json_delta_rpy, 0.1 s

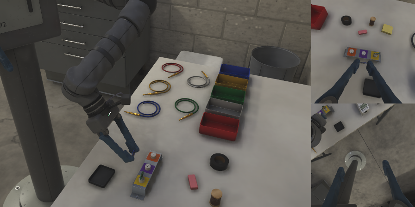R 399 -195 327, 0 0 -100, 16 -99 0, 124. L 632 81 78, 49 29 -82, 51 -86 0, 23. Camera 1170 -301 744, -61 53 -59, 64 77 3

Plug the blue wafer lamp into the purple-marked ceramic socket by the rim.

{"left": {"position": {"x": 7.1, "y": 5.4, "z": -1.0}, "grip": 0.11}}
